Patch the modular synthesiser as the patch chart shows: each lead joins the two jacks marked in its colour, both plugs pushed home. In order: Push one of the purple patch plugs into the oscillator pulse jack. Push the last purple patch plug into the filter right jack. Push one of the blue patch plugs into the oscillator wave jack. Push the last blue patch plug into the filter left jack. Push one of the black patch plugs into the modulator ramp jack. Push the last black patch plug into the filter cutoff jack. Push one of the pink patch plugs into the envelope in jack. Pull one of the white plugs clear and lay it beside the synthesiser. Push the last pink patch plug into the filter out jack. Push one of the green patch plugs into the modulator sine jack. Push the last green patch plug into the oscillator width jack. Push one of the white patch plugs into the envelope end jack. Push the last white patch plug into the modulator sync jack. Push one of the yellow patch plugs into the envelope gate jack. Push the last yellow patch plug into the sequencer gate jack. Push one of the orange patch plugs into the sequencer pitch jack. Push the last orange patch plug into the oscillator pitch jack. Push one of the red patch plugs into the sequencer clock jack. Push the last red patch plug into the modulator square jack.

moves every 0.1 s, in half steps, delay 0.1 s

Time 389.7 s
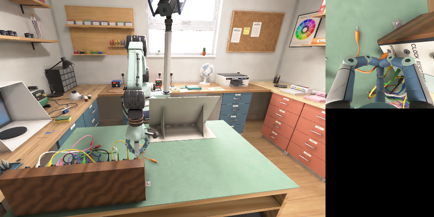C522 R475611379500600496421498438002t500491633i506503630m492506634e467500453

R497506502
R492514503i498499499m506495495
R491514501
R493508500
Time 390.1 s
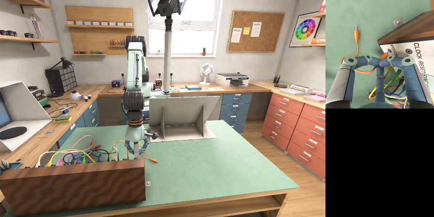C522 R474613379500600496421498438002t500491633i506504630m492506634e467500452

R496506501
R497506499
R504502492
R510498486i497498498m507494494
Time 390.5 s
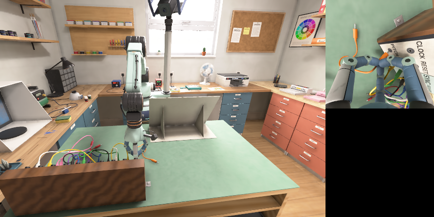C522 R474614379500600496421498438002t500491633i506503630m492507634e466501452

R510502486t500506496
R505506489i496497497m508494493
R502506492
hold
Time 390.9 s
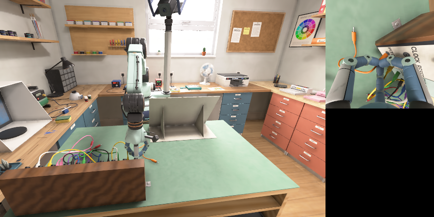C522 R475614377500600496421498439001t500491633i505503630m492506633e467503451

hold
R501506494t500508494i494496495m511493491
R503508493t500514490i487493489m518489484
R502510489t500519484i481489481m524485475
R503514486
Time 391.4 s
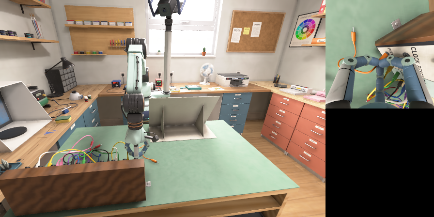C522 R475614377500600496421498439001t500491633i505503630m492506633e467503450

R503514486
hold
hold
R502504496i483490482
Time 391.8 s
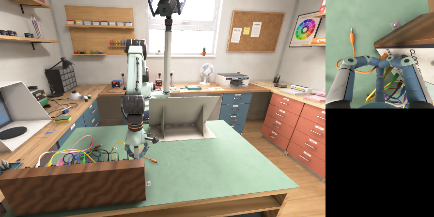C522 R475615376500600496421498439000t500491633i504503629m491506633e467505450

R502502499t500514489i488493489m518488483
R501500502t500500497i502501499m503497494
Rt500490501i512506503m493503499
Rt500488501i513507503m490504499
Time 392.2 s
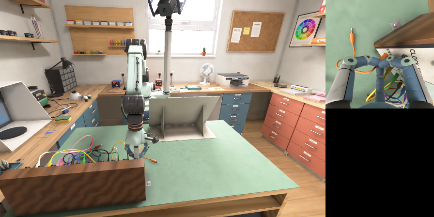C522 R475615376500600496421497439001t500491633i505503629m492506633e467504450

Rt500489501m489505501
R500500500t500496499i506503502m491504501
Rt500500499i504503502m494503501
Ri504503502
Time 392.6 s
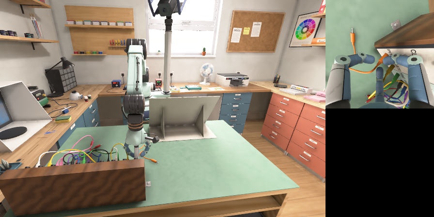C522 R475615376500600496421497438023t500479633i515508631m482510632e467504450

Ri505503502m498501501
hold
Ri505503503m500500501
Ri506503503m501500501
hold
R501498497i506504503m502499500
R501478497498500501500
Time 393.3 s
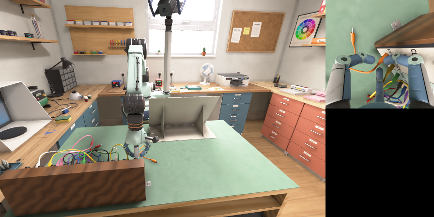C522 R475615377500600496421497438025t500480632i516509632m480511633e467504450

R499454498495496496500m502499500
R497430507485476479500i501501500
R495420521478456462500i498499498m501500499
R496440547474446459500t500503499i494496496m504498497
